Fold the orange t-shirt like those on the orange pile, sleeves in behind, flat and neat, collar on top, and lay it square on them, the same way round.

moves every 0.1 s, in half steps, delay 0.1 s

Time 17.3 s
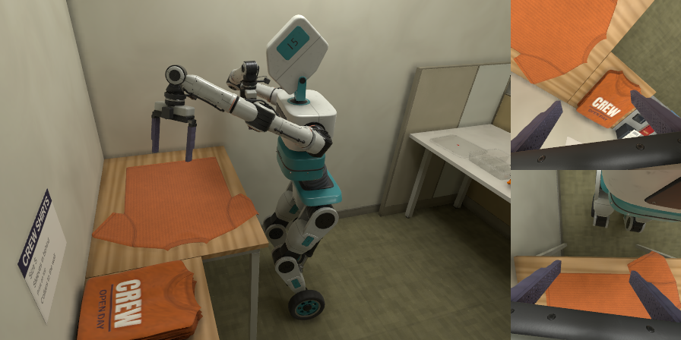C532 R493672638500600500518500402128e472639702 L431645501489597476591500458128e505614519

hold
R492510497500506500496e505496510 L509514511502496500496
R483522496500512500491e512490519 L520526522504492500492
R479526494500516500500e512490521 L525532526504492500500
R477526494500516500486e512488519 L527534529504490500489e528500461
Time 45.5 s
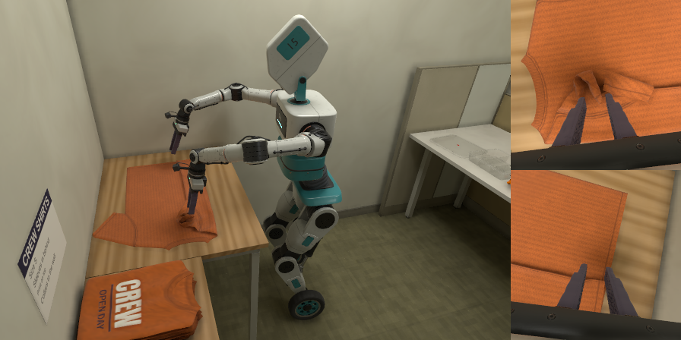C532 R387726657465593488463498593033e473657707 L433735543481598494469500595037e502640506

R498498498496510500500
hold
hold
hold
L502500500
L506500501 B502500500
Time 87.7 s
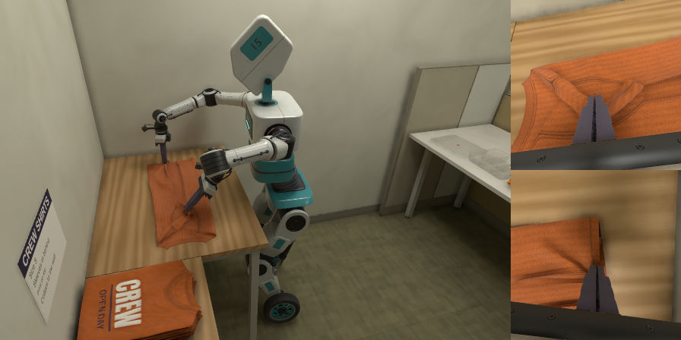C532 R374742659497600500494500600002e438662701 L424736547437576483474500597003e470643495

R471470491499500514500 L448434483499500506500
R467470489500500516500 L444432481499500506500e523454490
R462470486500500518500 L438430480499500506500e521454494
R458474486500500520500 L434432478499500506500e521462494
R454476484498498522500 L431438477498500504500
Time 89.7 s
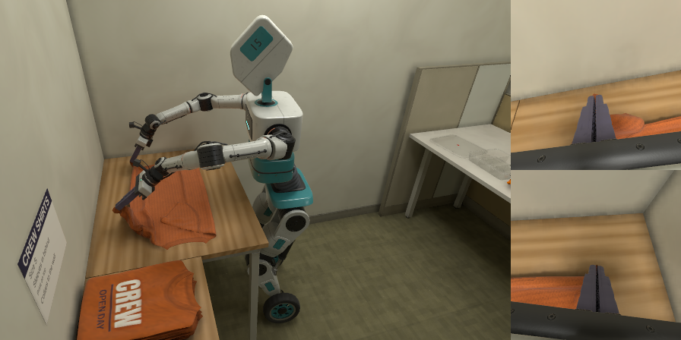C532 R336735646448586497495500600002e433664689 L363721527426564480474500597003e466642499

R525480508501500492500 L552460517501498494500e521458486
R529480509501498490500 L558460518e526460481
R533484511501498490500 L562464520502500496500e526464483
R535488513501500488500 L566472522501500494500
R540492514501500488500e504482518 L568484521501500494500
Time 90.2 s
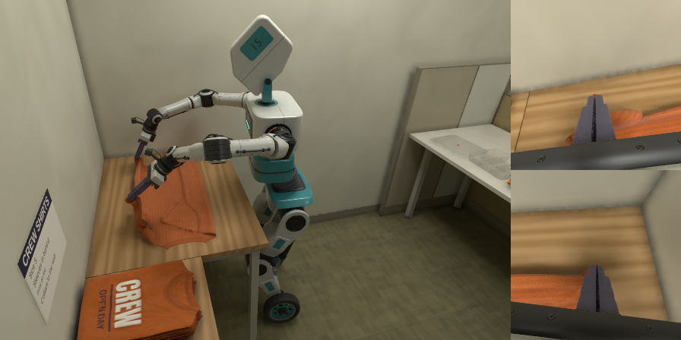C532 R343730649455589498494500600002e434661694 L378710532428567481474500597003e473632495

R541496512501500488500 L566498522501500494500
R544502514501500486500 L564512522
R546510516501500486500 L558524520502500496500
R544514516501500486500 L554534519502500496500e498506500
R544516514500500482500 L554542519502500496500
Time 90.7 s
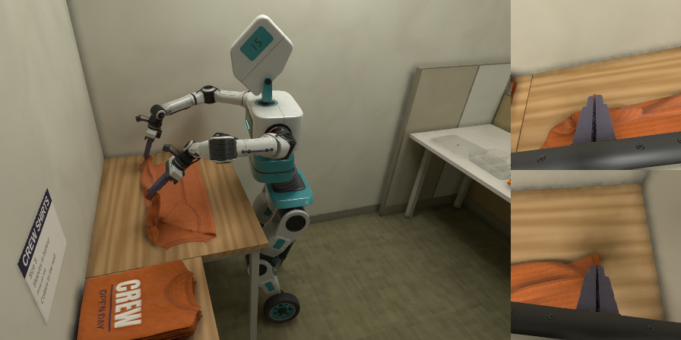C532 R355731653466594498494500600002e437659700 L395713538431570482474500597003e476632492

R542518514500500480500 L552548517500500496500
R542520514502500480500 L548552513499500494500
R539520512502500480500 L542552514501500494500
R537522512500500482500 L540552514e485526508
R535524511500500484500 L535550513502500498500
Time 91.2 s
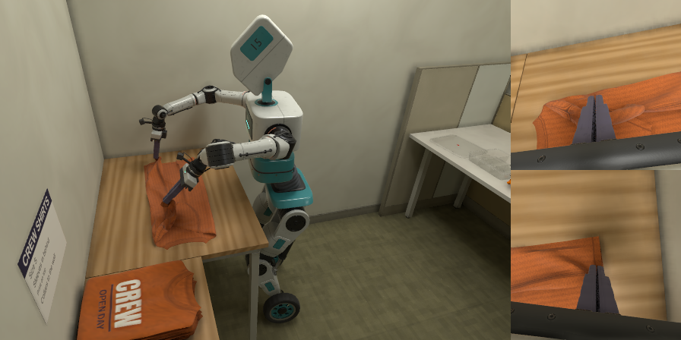C532 R367736656484599499494500600002e438660701 L409726542434573482474500597003e472640493

R531524511502500484500 L533546511500500496500
R525524510501500486500 L529544509
R521524508501500490500 L523540508500500498500
R517522506501500492500 L519534508502500498500e491518507
R512518503501500494500 L515526505
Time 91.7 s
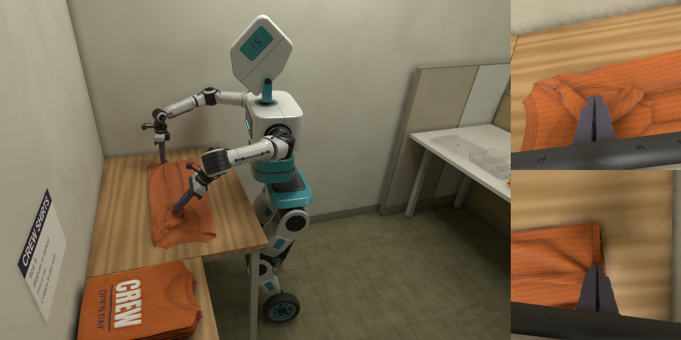C532 R374743659496600500495500600002e438662700 L417738545435574482474500597003e469647495

R508514501500498496500 L508518501
R504508502500498498500 L504510500
hold
hold
hold
R500500500500500500514 L500500500500500500513
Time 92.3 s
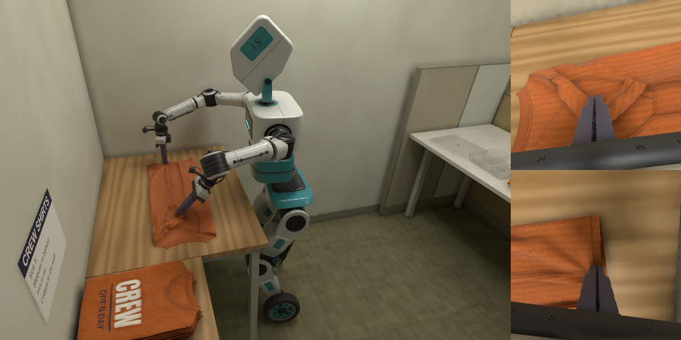C532 R376745659499600500494500600002e438663700 L418742545436575483474500597003e468649495

hold
hold
hold
hold
hold
R500500500500500500512 L500500500500500500512
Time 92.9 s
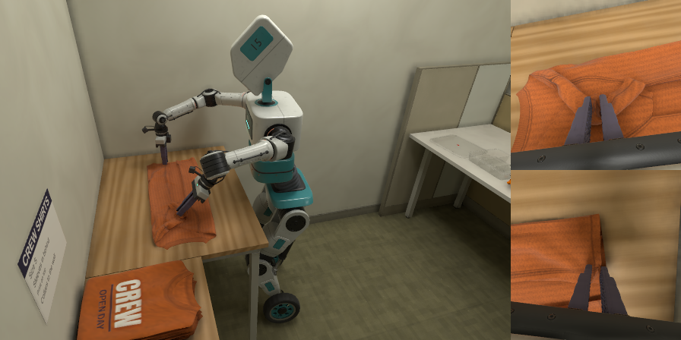C532 R376745659499600500494500600016e438663700 L418742545436575483474500597016e468649495

hold
hold
hold
R498488500500506500500 L500492500500500496500
R496466498500514498500 L500476500501500492500
R494460497500520498500 L498468498503502488500
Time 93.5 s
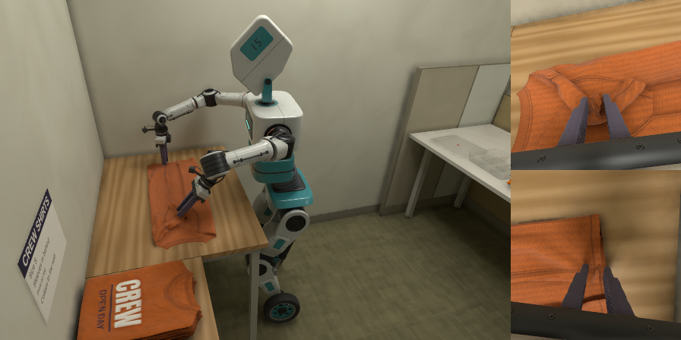C532 R375743659500600500497500600028e437662700 L418740545437576483474501597028e469646495

R493474495500524500500 L496472498504504483500
R493486493500526500496 L494480501502508482497e517474488
R491490493500528500500 L492486501502510482500
R491492493500530500494 L492490499502512482500
R493492493500530500500 L490490499502514482500e517494484
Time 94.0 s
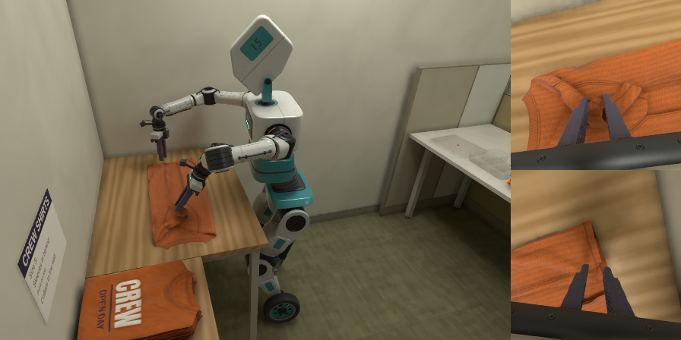C532 R373737658500600500522500598022e436660698 L417734545449585488480502598028e474639492

R493490491500532500500 L490490499502514482495e515502484
R491490491500532500500 L492494497500514482500
R489492491500532500496 L492492497500516482500
R491492493500532500500 L492490499502516480500
R491492493500530500500 L490490497502514480496
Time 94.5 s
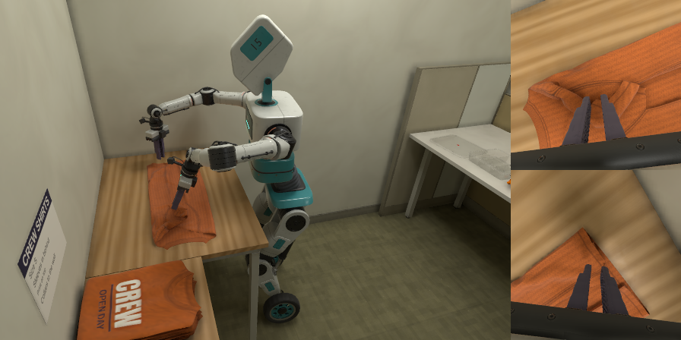C532 R371735655500600500551500586018e434659694 L415732545464593496495503600020e476637490

R491492493500530500500 L490490499500514482500
R491492493500528500496 L492490499500512484500
R493492493500526500500 L494490497500512484500
R493492493500524500500 L496492496500512484496
R493492493500522500500 L494494499501510486500
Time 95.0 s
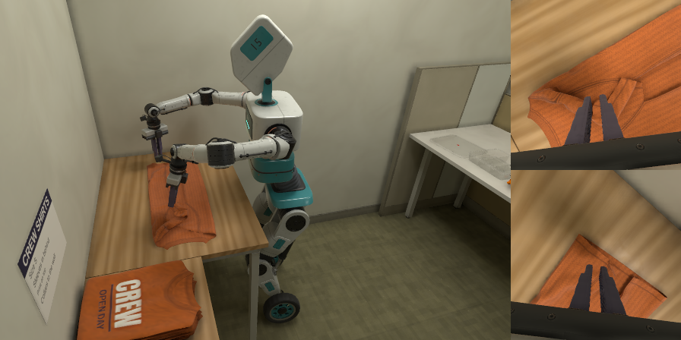C532 R369733653500600500572500569014e433659691 L412729544480598500507501600012e473637493

R495496494500516500500 L496496500501508490500
R498498498 L498498500
hold
hold
hold
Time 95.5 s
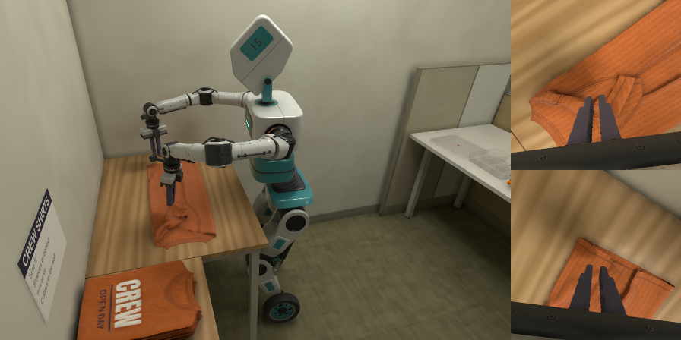C532 R368732652500600500578500562014e433658690 L411728544486599501512500599012e472637494

L500504498500508500500
L498508498500516498500
L496510498500520498500
L496510500498524498500
L498510498498526496500
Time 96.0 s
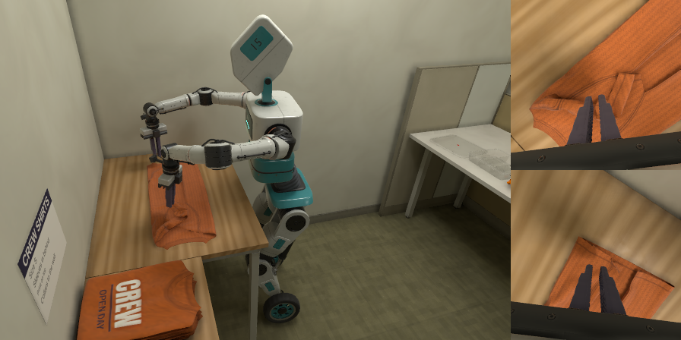C532 R368732652500600500578500562014e433658690 L411730544488599503527501596012e471639494

L498510498498526496503
L496512498500528496500
L494512499500530496500
L496514498498530498496
L496514498498530498495e491506509
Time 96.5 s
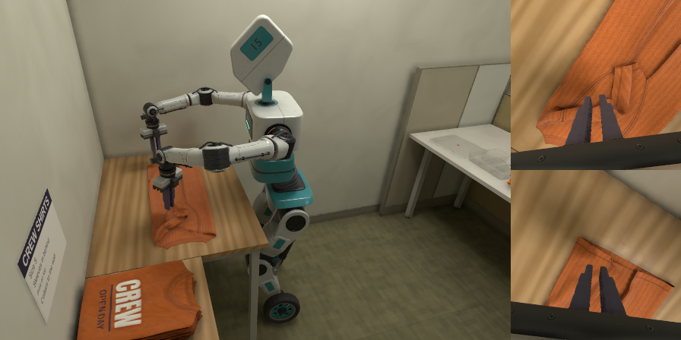C532 R368732652500600500578500562014e433658690 L410733543493600504552501585015e470642495

L496512498498530496500e489506511
L496512498498530496500e491508509
L496514498498532496500e491512509
L496514496498532496500e491512509
R500500500500502500500 L496512496500530496500e491512509
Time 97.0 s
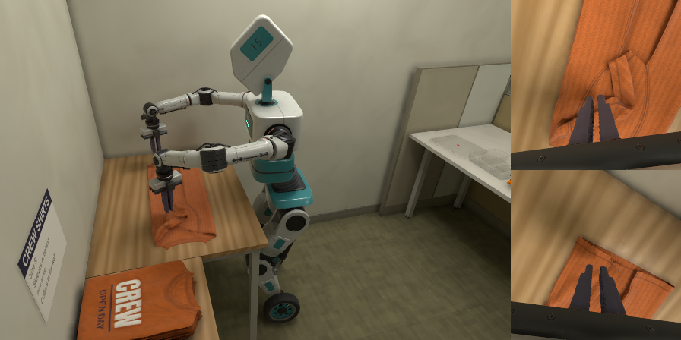C532 R368732652500600500578500562014e433659690 L409737542498600503575500566009e467645498

L496512498500528496500e493508509
L496512498498528498500
L496512496498528498500
L498512498498526496500
L496510498498522496500
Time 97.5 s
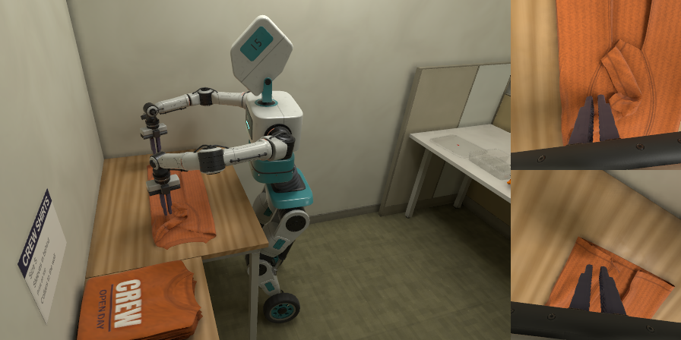C532 R368732652500600500579500562014e433659690 L408740542502600502590498544009e465647500

L496510498500522498500
L498508496500520498500
L500508498
L500510500
L500514500
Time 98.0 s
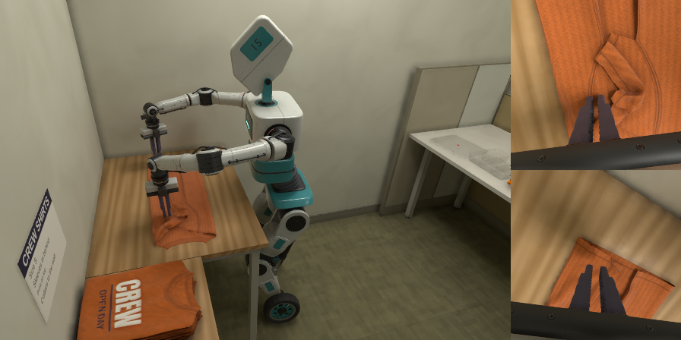C532 R368732652500600500579500562014e433659690 L407743542503600501595496531009e463649502

L500514500
L500514500
L500514500
L500512500
L500510500500500500507
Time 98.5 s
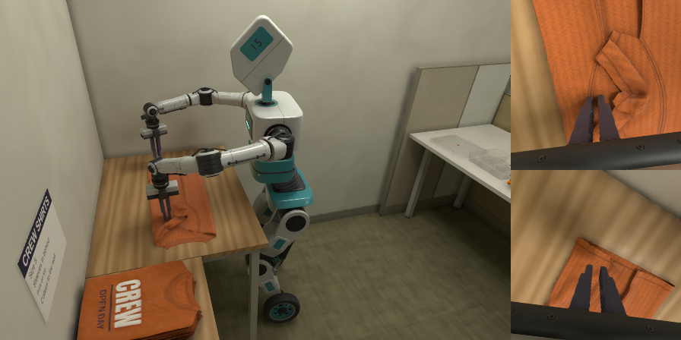C532 R368732652500600500579500562014e433659690 L407747541503600501595496532009e463651502

L504506502
L508504503500500500515
L508502503
L508502501500500500508
L510502501
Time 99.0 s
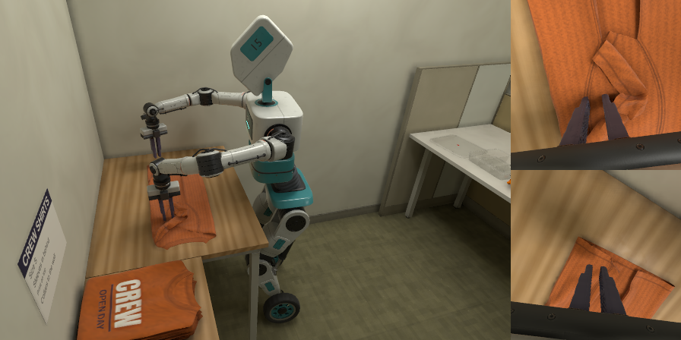C532 R368732652500600500579500562014e433659690 L409747542503600501595497532032e463651502

L510502501500500500508
L510502503
L508502503500500498508
L510502503
L508502501500500500508
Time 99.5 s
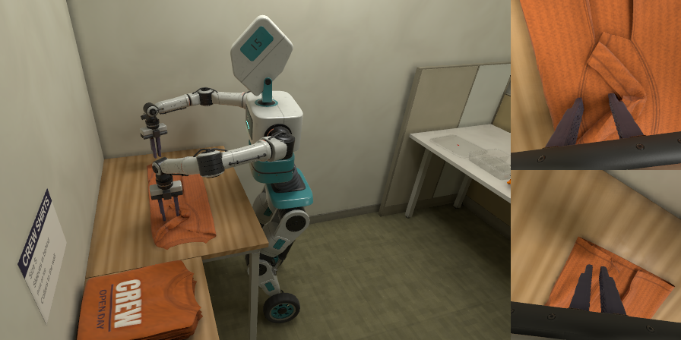C532 R368732652500600500579500562014e433659690 L411747543503600501595497531048e464651501

L510502501
L510502503500500500509
L510502503
L508502501500500498508
L508502503
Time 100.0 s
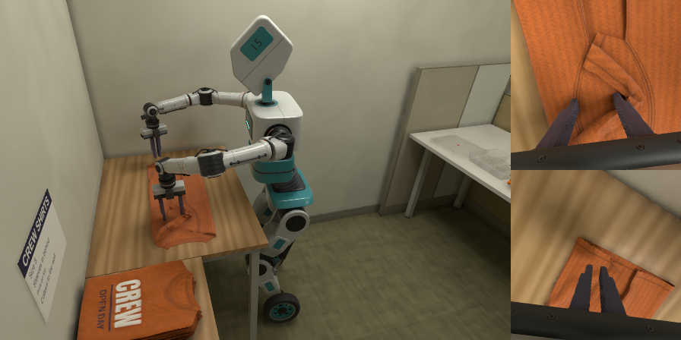C532 R368732652500600500579500562014e433659690 L413747544503600501595497531072e465650499

L508502503500500500508
L510502503
L510502501500500498508
L510502501
L510502501502500498508
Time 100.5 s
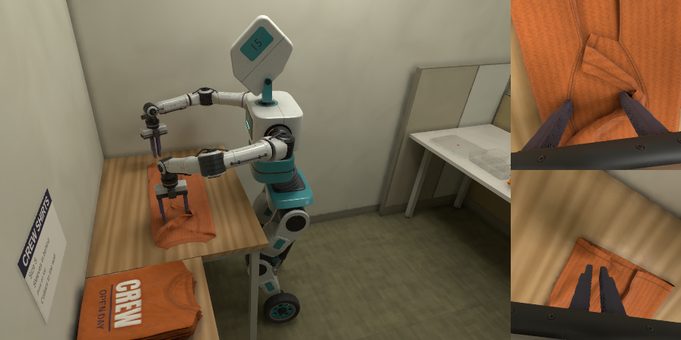C532 R368732653500600500579500562014e433659690 L416747545503600500595497531088e466650499

L510502503
L510502503500500500508
L510502503
L510502501500500498508
L510502503
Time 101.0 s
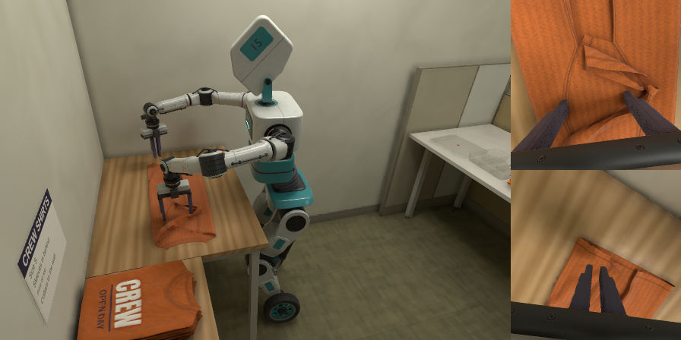C532 R368732652500600500579500562014e433659690 L418747545503600501595497531112e466649498

L510502503500500498508
L510502501
L510502501500500498508
L510502503
L508502501
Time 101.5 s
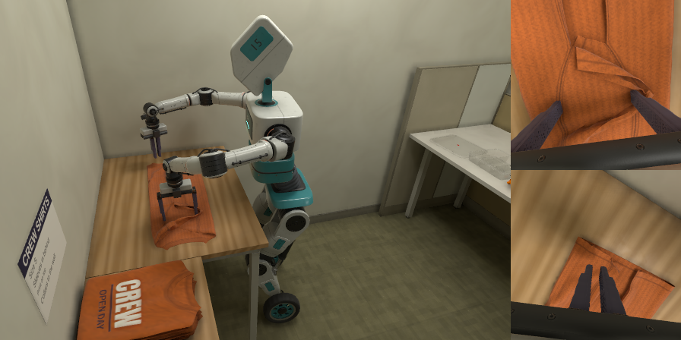C532 R368732652500600500579500562014e433659690 L420747546503600501595497531128e467649497

L506502501
hold
hold
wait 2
L502490500
L502476500
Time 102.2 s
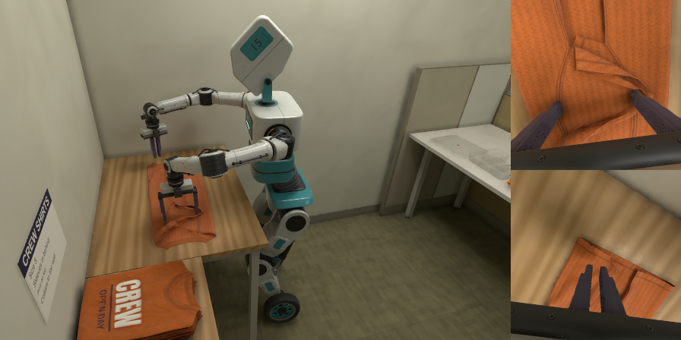C532 R368732652500600500579500562014e433659690 L421747546503600500595497531128e467648497

L500464500
L500460500500498500491e506472497
L498474500500492500500
L496492502500484500480
L496502502500480500500
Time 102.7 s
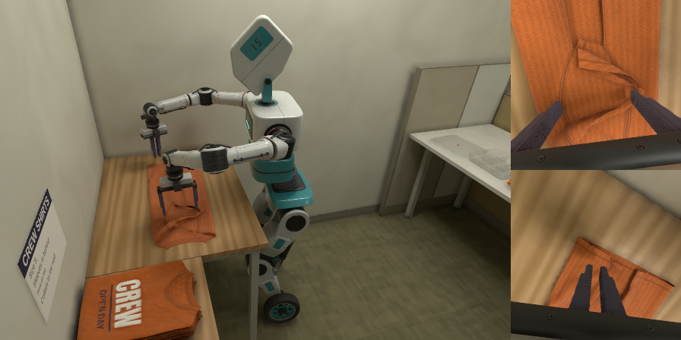C532 R368732653500600500579500562014e433659690 L421739546503600501593497535110e468644496

L494502503500478500487
L494500503500474500500
L494500503500474500487
L494500503500474500500
L494500503500472500486
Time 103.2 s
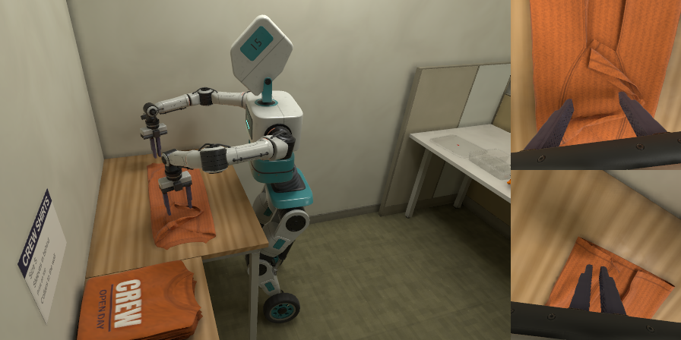C532 R368732652500600500579500562014e433659690 L419739547503600501583497556082e467644497

L494502503500470500500
L494502503500470500486
L492500503500470500500
L492500503500470502486
L494502503500472502500
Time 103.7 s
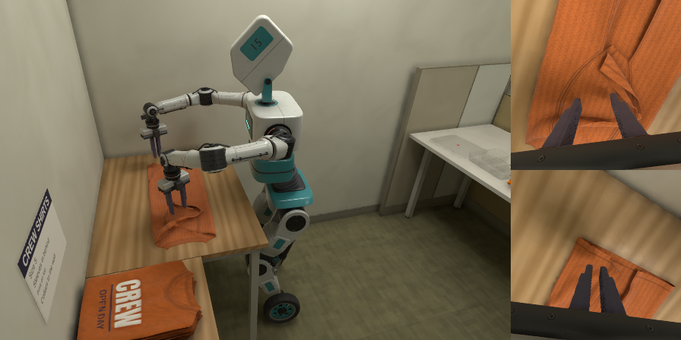C532 R368732652500600500579500562014e433659690 L418739548502600502563497577044e467644498

L494500503500472500488
L494500503500472500500
L494500503500474500489
L494502503500476500500
L494502503500478500492
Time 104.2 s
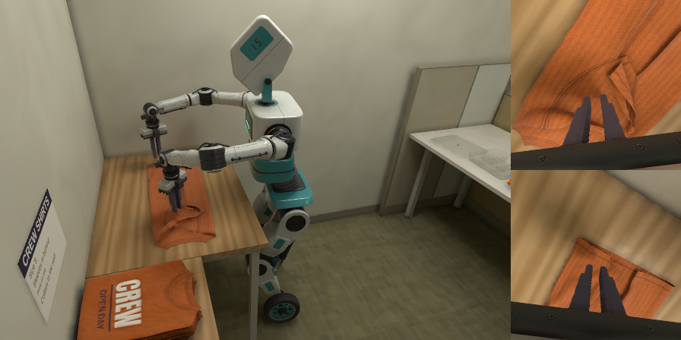C532 R368732652500600500579500562014e433659690 L416739548501600503541497591017e466644499

L494500503500478500500e498492504
L496500500500482500500
L498506500500490500500
L500514500
L500518500
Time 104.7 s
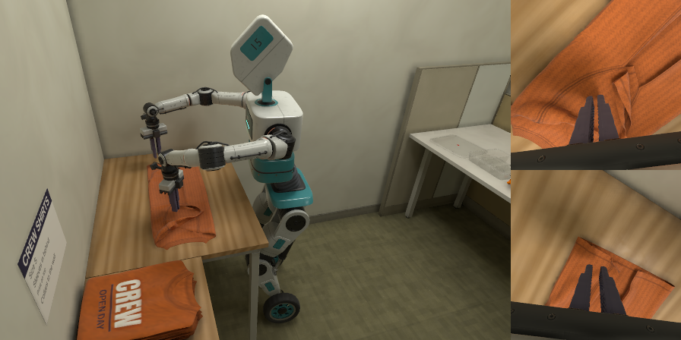C532 R368732652500600500579500562014e433659690 L415741549501600503526497596008e465644500

L500520502
L500520500
L500520500
L500518500
L500516500500500500508
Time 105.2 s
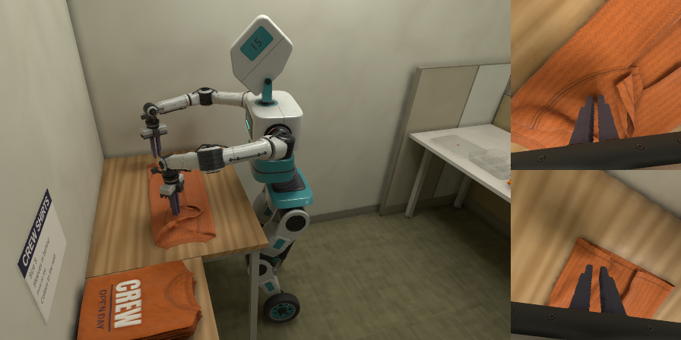C532 R368732652500600500579500562014e433659690 L415746549501600503527497596008e464647501

L500510504
L503502508500500500516
L503500510
L503502508500500500510
L503502508
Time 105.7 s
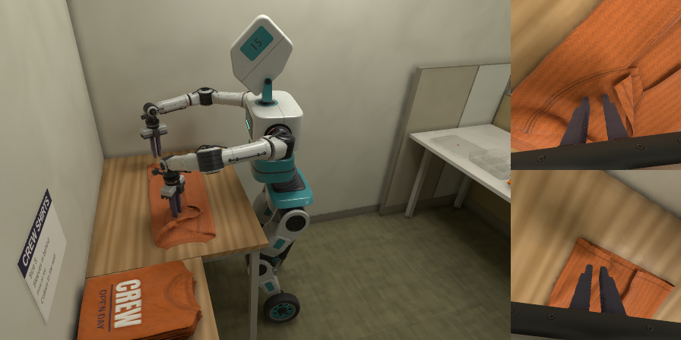C532 R368732652500600500579500562014e433659690 L415747551501600503526497596032e464648502

L503502508500500500508
L503500510
L503500510500500500508
L503502510
L503502510502500500508
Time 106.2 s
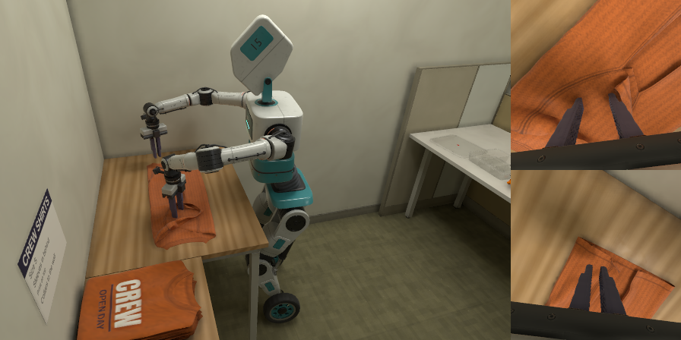C532 R368732652500600500579500562014e433659690 L416747553501600503526497596048e463647503

L503502510
L503502508500500500508
L503500510
L503500510500500500508
L503502510
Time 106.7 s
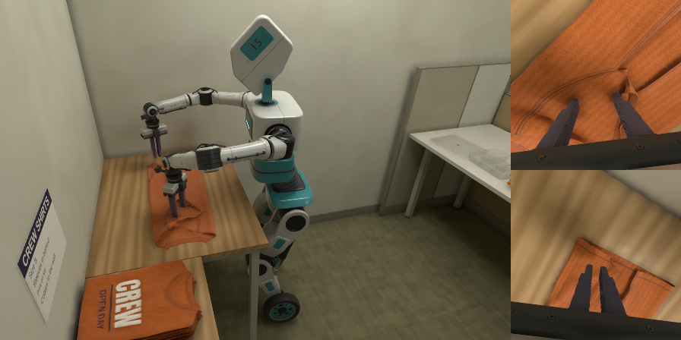C532 R368732652500600500579500562014e433659690 L417747555501600503526497596072e462647504

L503502508500500500508
L503502510
L503500508502500500508
L503500510
L501502508500500500508
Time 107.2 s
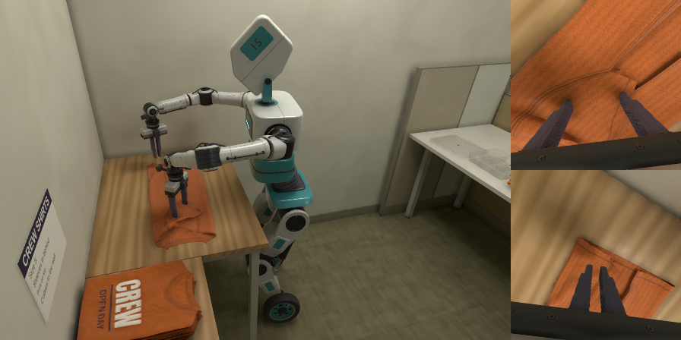C532 R368732652500600500579500562014e433659690 L418747558501600503526497596088e462647504

L501502510
L503500508500500500508
L503500510
L503502508502500500508
L503502510
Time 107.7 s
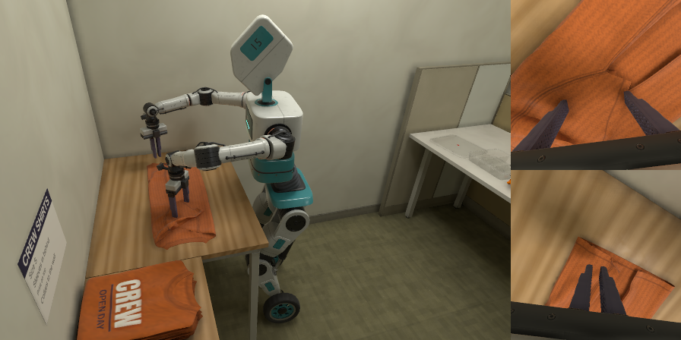C532 R368732652500600500579500562014e433659690 L418747560500600503527497596112e461647506

L503500508
hold
hold
L500502502
hold
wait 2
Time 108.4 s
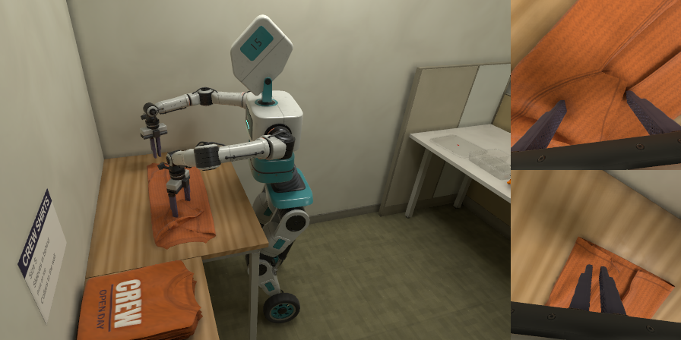C532 R368732652500600500579500562014e433658690 L418747561500600503527497596113e461647506

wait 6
L500490500
L500476500
L500464500
L498460500500498500492
L495474492498492498500
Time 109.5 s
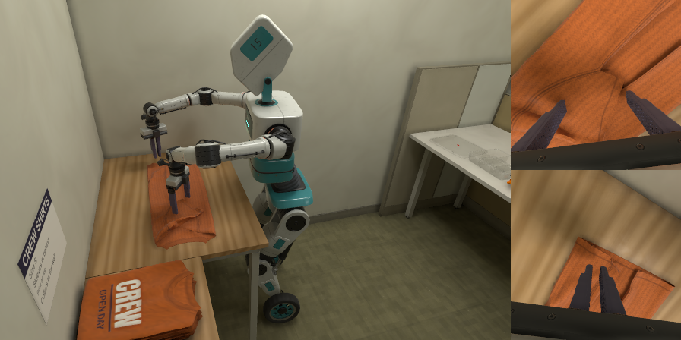C532 R368732652500600500579500562014e433659690 L418740562500600503526497596112e462644505

L495494486498484498482e502490500
L492500481500480500500e504494496
L492500479500478500472e505494493
L492500479498476500500e504496496
L492502479498474500488
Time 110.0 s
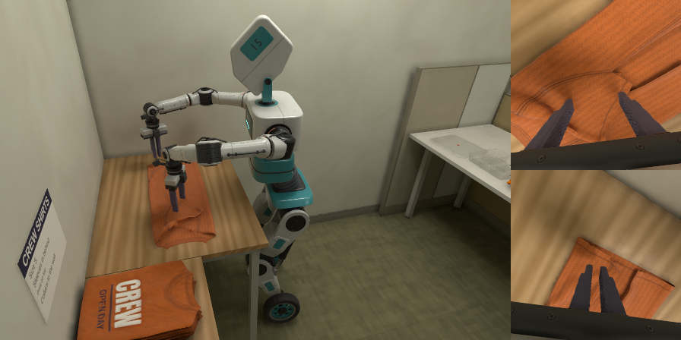C532 R368732652500600500579500562014e433659690 L417739557500600502507498600084e463642504

L492502477498474498500
L491502475498474498488
L489500475496472500500
L489500475496472500488
L489500475498472500500
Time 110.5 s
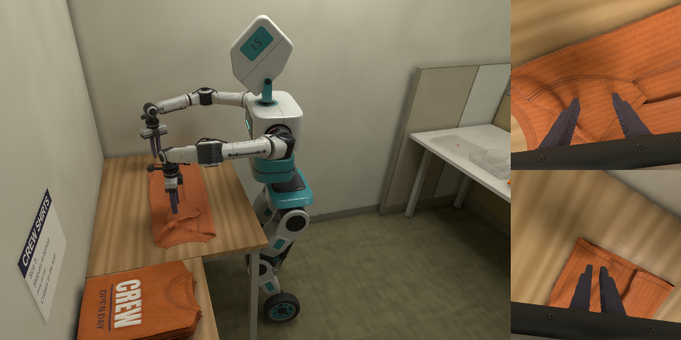C532 R368732652500600500579500562014e433659690 L414739550501600500481500598048e464642503

L491500473498472500488
L491500475498472500500
L491500475498472500489
L491500475498474498500
L492500477498474498490
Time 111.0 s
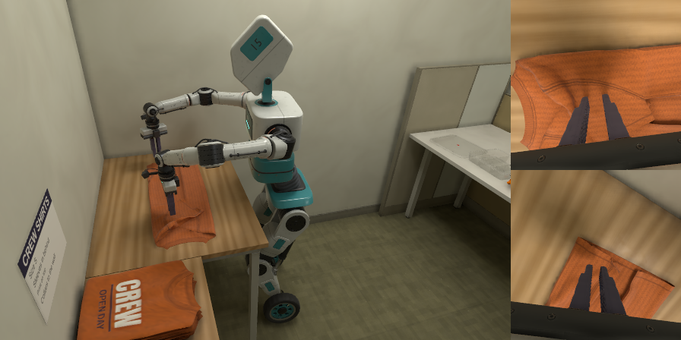C532 R368732652500600500579500562014e433659690 L411739543501600499456502590025e465642501

L492502479498476500500
L492502481498478500494
L492500483498480500500
L492500485498482500500
L497506490
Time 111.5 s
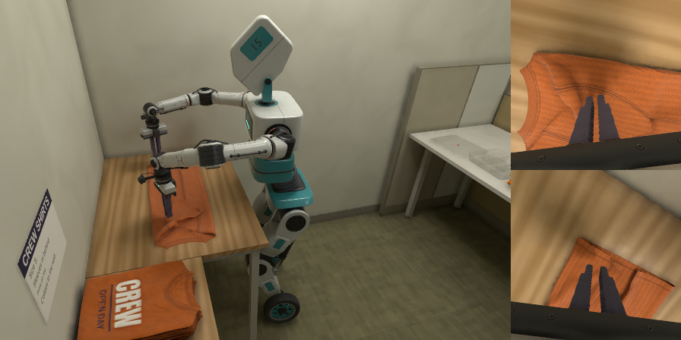C532 R368732652500600500579500562014e433659690 L409740537502600497438503578009e465642501

L500514498500496500500
L500518500
L500520500
L500522500
L500520500
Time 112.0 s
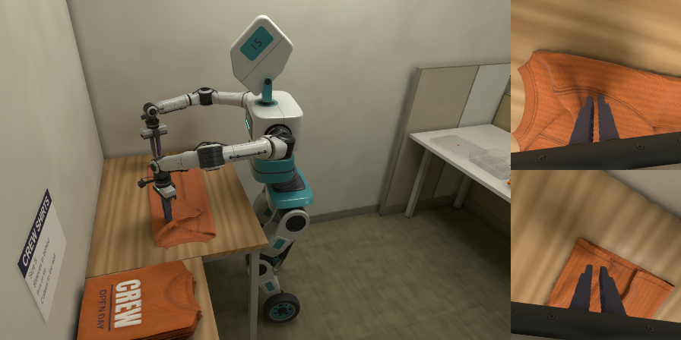C532 R368732652500600500579500562014e433659690 L409744537502600497436503577009e464645501

L500518500
L500516500500500500507
L502508498
L505502493500502500516
L507502491
